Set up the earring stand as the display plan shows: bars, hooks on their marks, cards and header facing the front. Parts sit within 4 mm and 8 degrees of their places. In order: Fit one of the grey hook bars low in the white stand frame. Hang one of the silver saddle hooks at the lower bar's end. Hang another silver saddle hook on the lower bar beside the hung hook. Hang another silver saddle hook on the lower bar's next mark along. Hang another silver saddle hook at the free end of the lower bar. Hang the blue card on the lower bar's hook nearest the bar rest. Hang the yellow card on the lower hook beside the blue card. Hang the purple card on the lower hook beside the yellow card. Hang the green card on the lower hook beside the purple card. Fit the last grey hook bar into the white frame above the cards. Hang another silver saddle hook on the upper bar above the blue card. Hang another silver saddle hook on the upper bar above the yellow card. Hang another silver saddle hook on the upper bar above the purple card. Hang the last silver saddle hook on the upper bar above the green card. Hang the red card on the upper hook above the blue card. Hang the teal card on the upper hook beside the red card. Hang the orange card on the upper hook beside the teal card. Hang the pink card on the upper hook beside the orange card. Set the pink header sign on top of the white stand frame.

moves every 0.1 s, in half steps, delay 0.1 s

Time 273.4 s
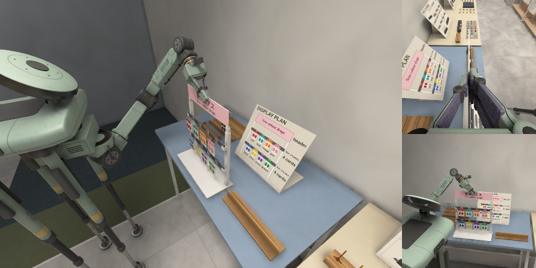C536 R499580424535570438413499451002e417602479

hold
R502504502498500498500
R498504500
R494504497
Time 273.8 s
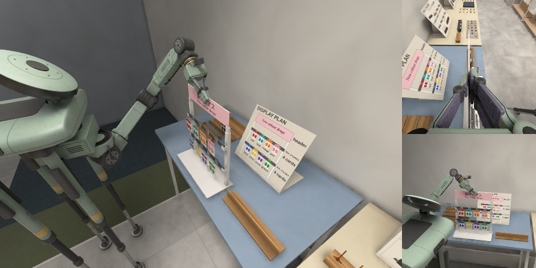C536 R499581424535570438413499450002e417603480

R496504497
R500506498
R502508498
R504512499500500500500
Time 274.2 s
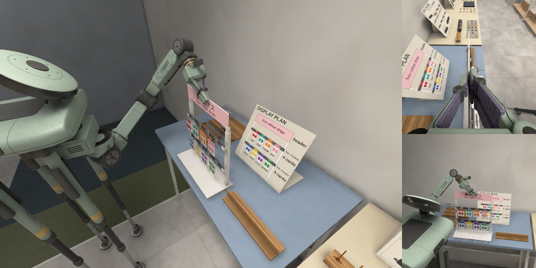C536 R498582424535570438413499450002e416604481

R504512499502502500500
R504512499
R502514500
R502500500500500500500
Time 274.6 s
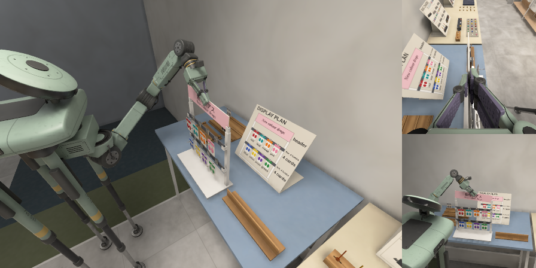C536 R499583423535571438413500451002e416604481

hold
hold
hold
hold
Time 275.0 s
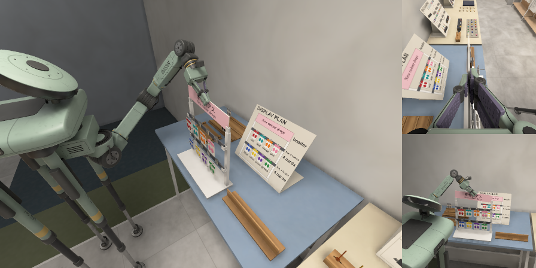C536 R499583424535571438413500451002e417604480

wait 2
R500504500502500502500
R500508500
R500514500
R500518500
R502500500
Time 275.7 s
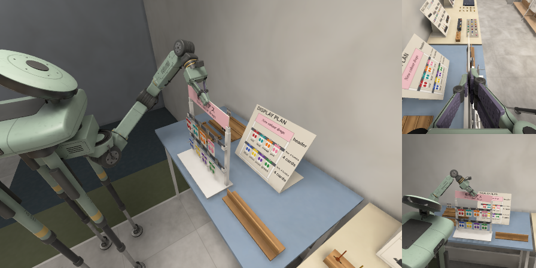C536 R499583423535571438413500451002e416604481

hold
hold
hold
hold
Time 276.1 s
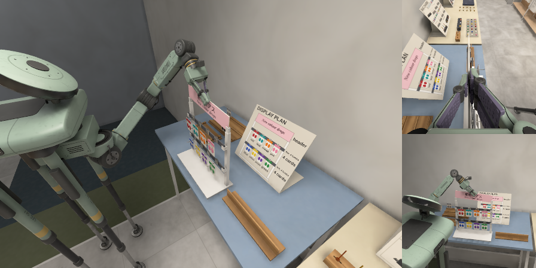C536 R499583423534571438413499451002e417604480

hold
R500492502
R500484502
R500480500498500500500
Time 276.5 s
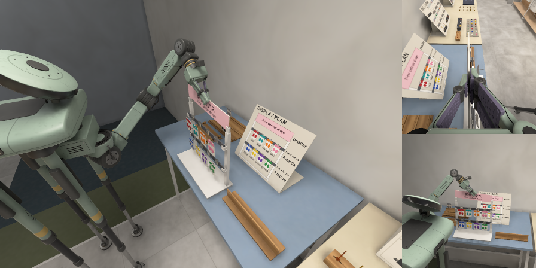C536 R499582424534571439413499451002e417602479

R500482500492500497500
R500486502489500494500
R500490502489500492500
R500494502493500495500
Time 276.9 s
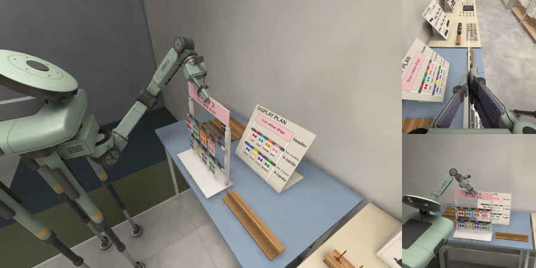C536 R499579424535567435413498451002e417603479

R500496500
hold
hold
hold
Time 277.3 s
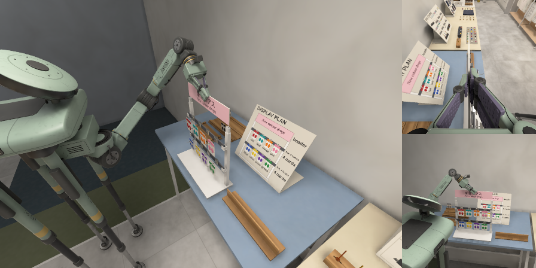C536 R499578424537565434413499451002e417604481

hold
hold
hold
R500502500
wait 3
R502502500
R504504501498500500500
R504508501
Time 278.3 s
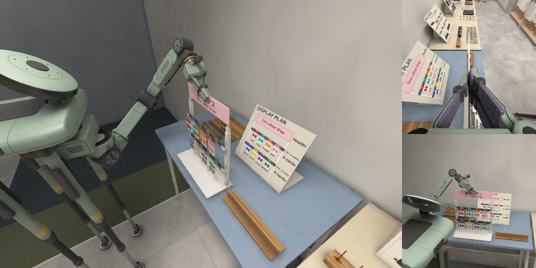C536 R499579424537565434413499451002e417605481

R502508500
R500506500
R498502498
R496502497
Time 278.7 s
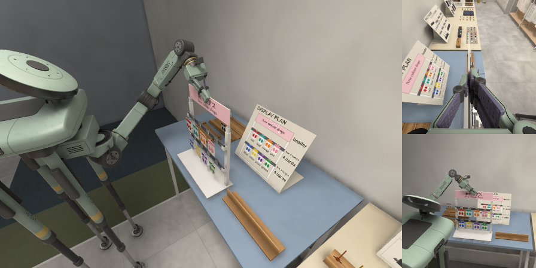C536 R500580424536565433413498451002e417606481

R496500497
R494500497
R494500497
R496502501
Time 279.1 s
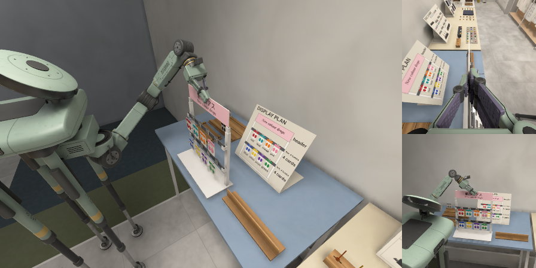C536 R499580423537565433413499451002e416606482

R501504504
R505506507500498500500
R505506507
R503506505
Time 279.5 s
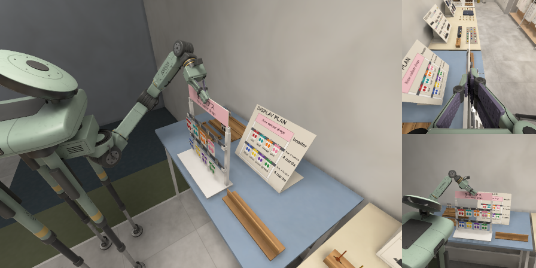C536 R499581424537564433413499451002e416607483

hold
R498502500
R496502499
R494502499
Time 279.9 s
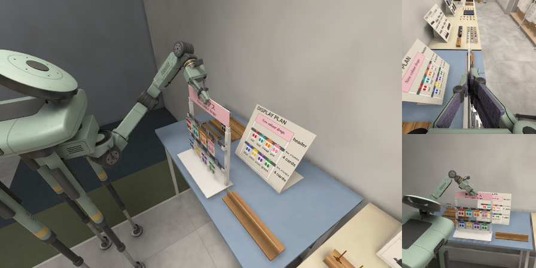C536 R499582424537565433413499450002e416607483

R496504499
R498508500
R502510500502500502500
R502512500504500503500
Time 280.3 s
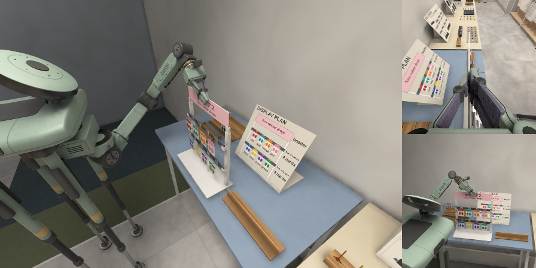C536 R499583424537565433413499450002e415608483

R502512500
R500512500
R500510500
R500508500
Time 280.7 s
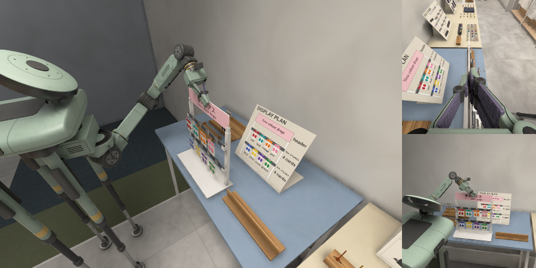C536 R499585424537566434413499450002e415609484

hold
hold
hold
R500502500502500502510
R500502500502500502508
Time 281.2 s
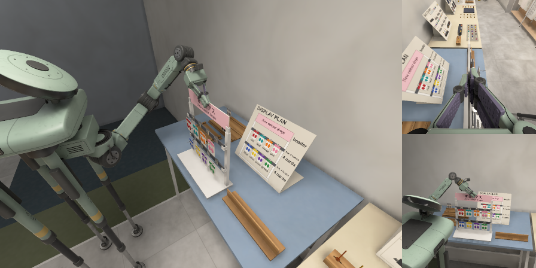C536 R499586424537565434413499450002e415609484

hold
R500500498
R500492498
R500478500
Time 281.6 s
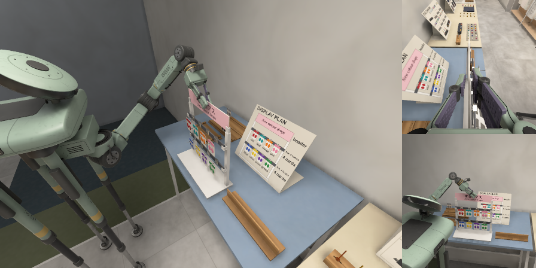C536 R499586424536566434413499450014e415609484

R496460499
R488446498
R468446498
R442458498
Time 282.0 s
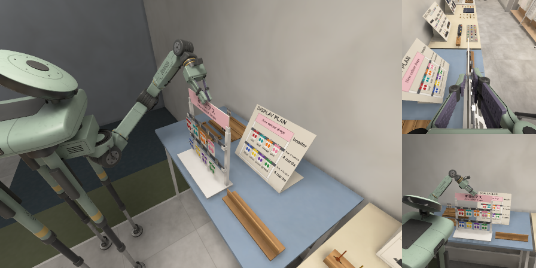C536 R498578424536566434413499451014e415602481

R418474496500500500540
R404484496500500500540
R414490496500500500540
R438494497500502500538
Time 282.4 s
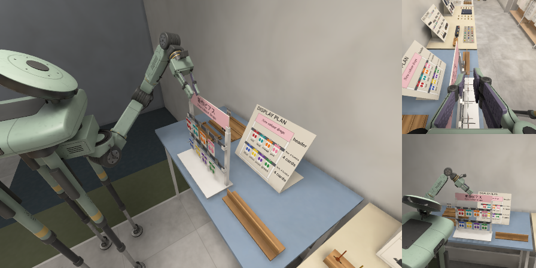C536 R481573423537566435413499450026e405602486

R464498499
hold
hold
hold
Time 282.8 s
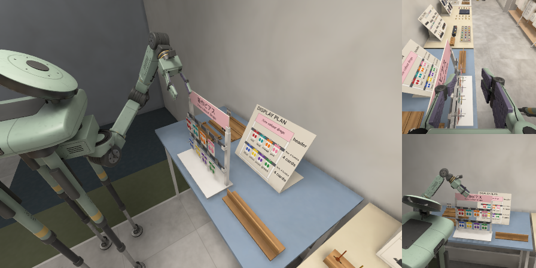C536 R474572423537566435413499451060e403603488

hold
hold
hold
hold
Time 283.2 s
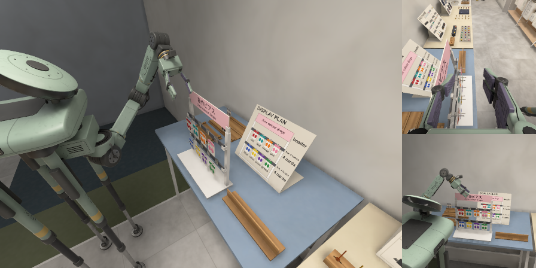C536 R474572423536566434413499451060e403603488

hold
hold
hold
hold
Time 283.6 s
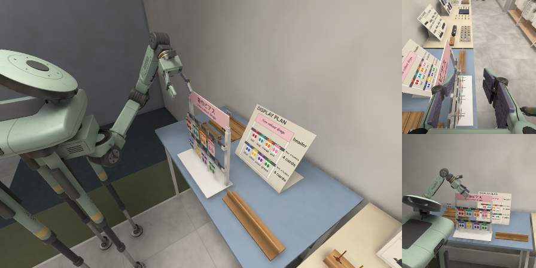C536 R474572423536566434413499451060e403603487

hold
hold
hold
hold
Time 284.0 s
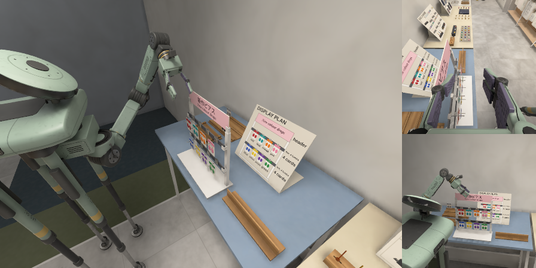C536 R474572423536566434413499451060e403603487

done
